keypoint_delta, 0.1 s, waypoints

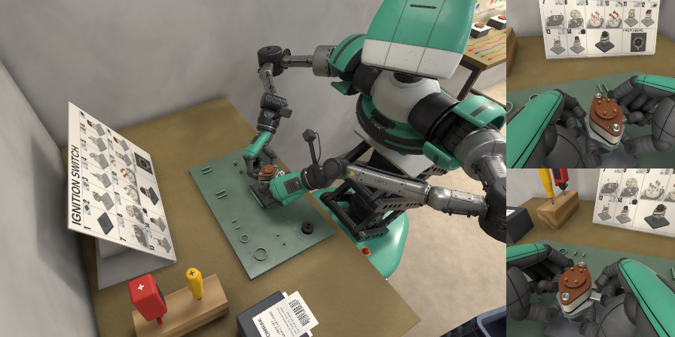R 41 680 578, 34 79 -51, -88 7 -48, 1, tips 18 35 106, 18 59 108, 6 44 74, -10 40 66, -21 39 59. L 55 681 550, -26 78 57, 88 -6 48, 1, tips 18 -35 106, 18 -59 108, 6 -44 74, -10 -40 66, -21 -39 59. Base. Camera 745, 0 74 67, 100 0 0

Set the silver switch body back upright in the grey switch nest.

R500498500497500498505499502t500501499i500501500m500500500r500500500l501500500 L500498501496501497504500501t500500500i500501499m500500500r500500499l500500500 B500500500
